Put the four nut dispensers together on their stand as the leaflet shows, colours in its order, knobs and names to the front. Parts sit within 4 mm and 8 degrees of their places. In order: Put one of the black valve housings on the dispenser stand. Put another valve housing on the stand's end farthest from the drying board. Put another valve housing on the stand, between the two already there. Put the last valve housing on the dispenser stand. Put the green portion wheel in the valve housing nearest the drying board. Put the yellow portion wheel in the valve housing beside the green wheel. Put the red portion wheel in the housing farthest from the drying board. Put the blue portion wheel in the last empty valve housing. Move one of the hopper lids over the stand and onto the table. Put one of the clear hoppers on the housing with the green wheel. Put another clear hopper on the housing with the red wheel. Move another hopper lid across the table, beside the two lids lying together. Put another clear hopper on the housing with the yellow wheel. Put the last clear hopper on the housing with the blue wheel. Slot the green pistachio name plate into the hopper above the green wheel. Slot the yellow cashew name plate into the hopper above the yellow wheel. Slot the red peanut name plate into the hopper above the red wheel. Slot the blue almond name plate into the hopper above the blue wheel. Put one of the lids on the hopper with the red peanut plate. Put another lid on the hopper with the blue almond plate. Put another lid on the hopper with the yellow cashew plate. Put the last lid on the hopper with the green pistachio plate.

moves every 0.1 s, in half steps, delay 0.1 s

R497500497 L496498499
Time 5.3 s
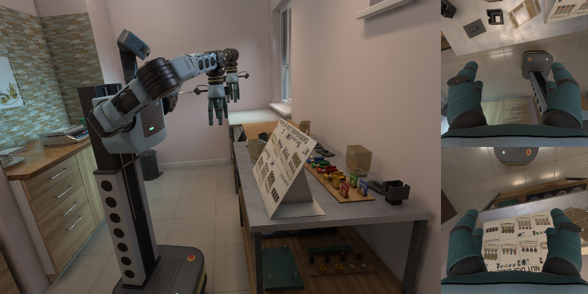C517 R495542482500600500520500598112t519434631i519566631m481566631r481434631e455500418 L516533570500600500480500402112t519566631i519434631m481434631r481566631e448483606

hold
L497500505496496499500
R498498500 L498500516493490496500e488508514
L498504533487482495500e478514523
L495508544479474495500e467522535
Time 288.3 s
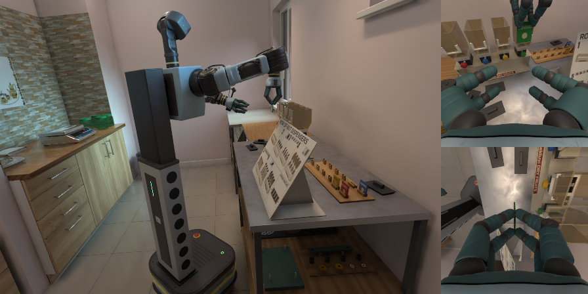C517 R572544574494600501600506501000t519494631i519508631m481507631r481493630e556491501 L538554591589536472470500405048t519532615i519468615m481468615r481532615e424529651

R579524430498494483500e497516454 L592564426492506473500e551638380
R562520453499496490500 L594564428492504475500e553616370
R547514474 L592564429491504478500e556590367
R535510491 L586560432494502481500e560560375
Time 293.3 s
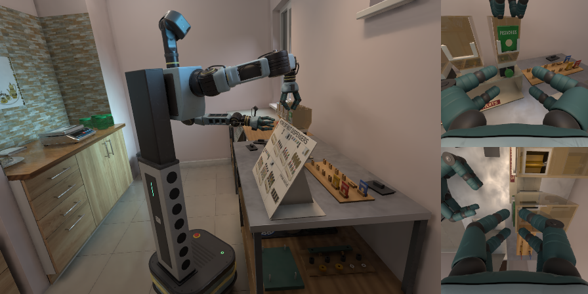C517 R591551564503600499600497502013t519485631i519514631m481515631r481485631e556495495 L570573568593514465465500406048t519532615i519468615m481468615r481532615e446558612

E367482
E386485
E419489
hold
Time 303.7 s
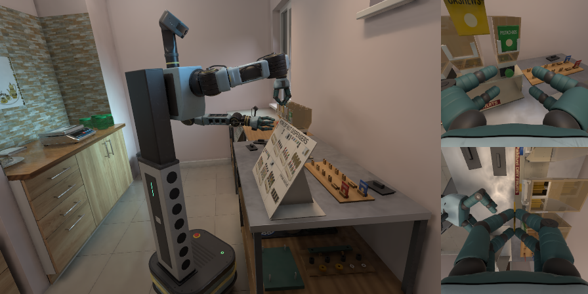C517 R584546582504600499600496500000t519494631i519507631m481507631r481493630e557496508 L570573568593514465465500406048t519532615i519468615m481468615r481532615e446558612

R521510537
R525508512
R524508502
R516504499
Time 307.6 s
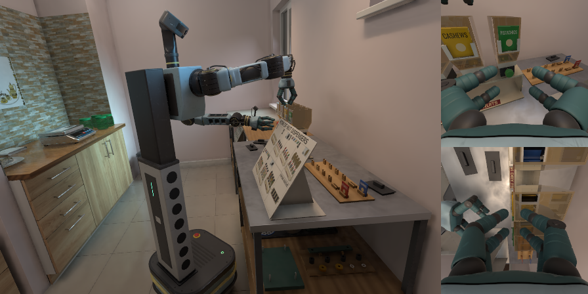C517 R592546582502600500600498500018t519483631i519517631m481517631r481483631e556498515 L569573568593514465465500406048t519532615i519468615m481468615r481532615e446558612

R516490358
R514500357498500504500
R512512357
R512522359498500504500
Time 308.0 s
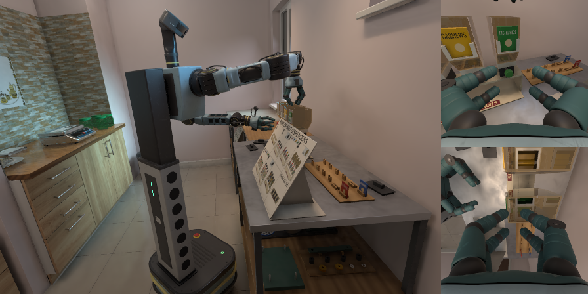C517 R595544559501600500600499500018t519483631i519517631m481517631r481483631e557498495 L570573568593514465465500407048t519532615i519468615m481468615r481532615e446558612

R512534359
R512542359498500504500
R510550363
R510554367498500504500
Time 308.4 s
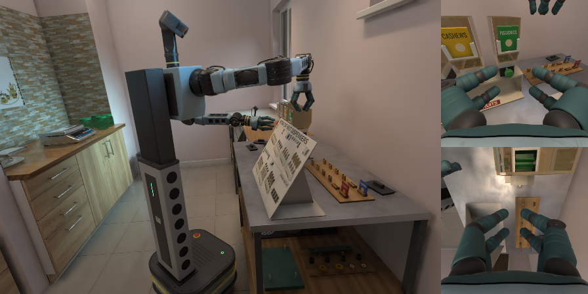C517 R598550536499600500600501500018t519483631i519517631m481517631r481483631e552502477 L570573568593514465465500407048t519532615i519468615m481468615r481532615e446558612

R511560371
R511564371498500502500
R511566373
R511568373498500502500
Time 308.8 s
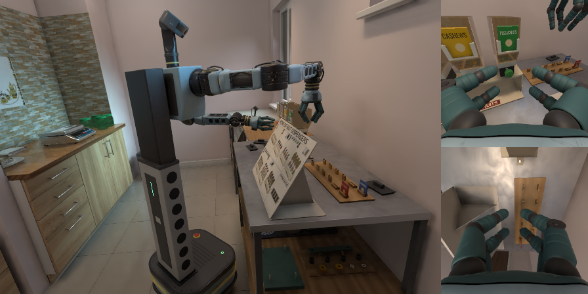C517 R600560515497600500600503500018t519483631i519517631m481517631r481483631e545506464 L570573568593514465465500407048t519532615i519468615m481468615r481532615e446558612

R511568373
R511568373500500502500
R509568375500500502500
R509568375e478510480
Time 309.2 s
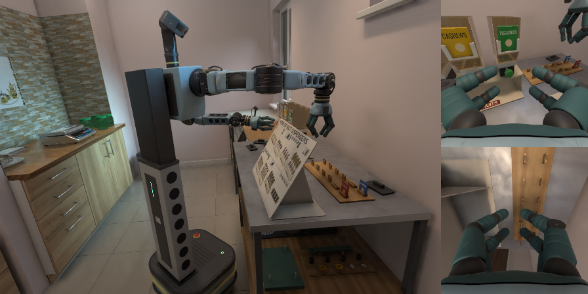C517 R602572494496600500600504500018t519483631i519517631m481517631r481483631e539508456 L569573568593514465465500406048t519532615i519468615m481468615r481532615e446558612

R509570375e485510487
R509570373498500500500e492510495
R511570375e502508502
R511568377498500500500
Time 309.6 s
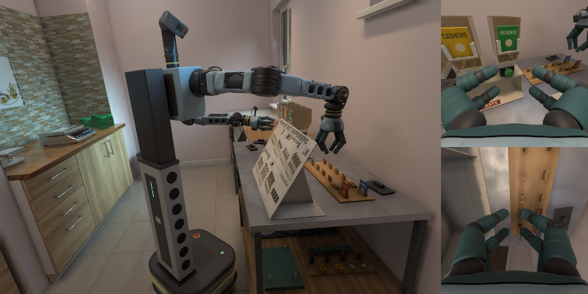C517 R604584473494600500600506500018t519483631i519517631m481517631r481483631e536509453 L569573568593514465465500406048t519532615i519468615m481468615r481532615e446558612

R510564383
R508558393498500500500
R506544415
R506530439
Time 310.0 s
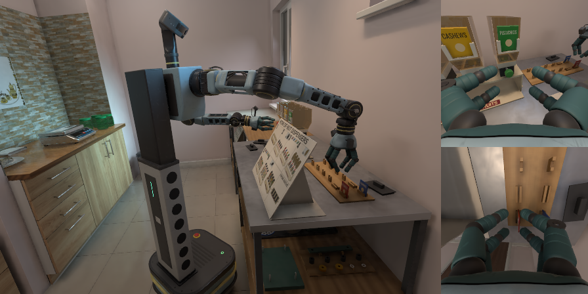C517 R606595454493600500600507500018t519483631i519517631m481517631r481483631e538510456 L570573568593514465465500406048t519532615i519468615m481468615r481532615e446558612

R504514468
R501504486
hold
hold
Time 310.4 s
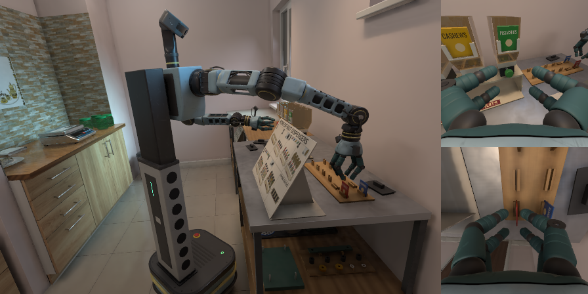C517 R607598448493600500600507500018t519483631i519517631m481517631r481483631e541512459 L570573568593514465465500406048t519532615i519468615m481468615r481532615e446558612

hold
R496506500
R498516496
R500528494500500498500
R499536492
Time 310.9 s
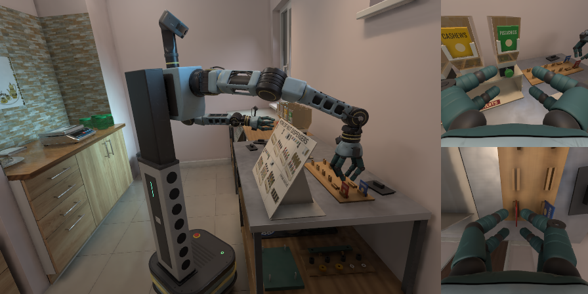C517 R607600448494600500600506500018t519483631i519517631m481517631r481483631e542512460 L569573568593514465465500406048t519532615i519468615m481468615r481532615e446558612

R500536494
R496530496500498498500
R496516500
hold
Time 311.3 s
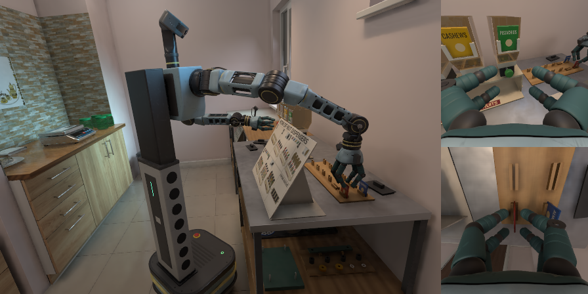C517 R608606447494600500600506501018t519483631i519517631m481517631r481483631e545515464 L570573568593514465465500406048t519532615i519468615m481468615r481532615e446558612

hold
R496498500t500505500i500495500m500495500r500504500
hold
Rt500505500i500495500m500495500r500504500
